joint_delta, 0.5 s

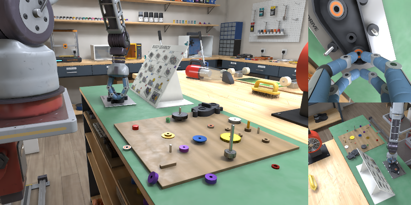R joints -51 46 105 1 36 77, 541 404 42, -8 -9 -99, 89 -45 -3, 4, tips 19 -10 147, 18 10 147, -18 6 146, -18 -6 146. Torso joints 520. Base. Camera 288 -566 289, 39 88 -27, 91 -41 0

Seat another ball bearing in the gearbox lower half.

R500501499500500500508t500495499i500505499m500509500r500492500 B500500500
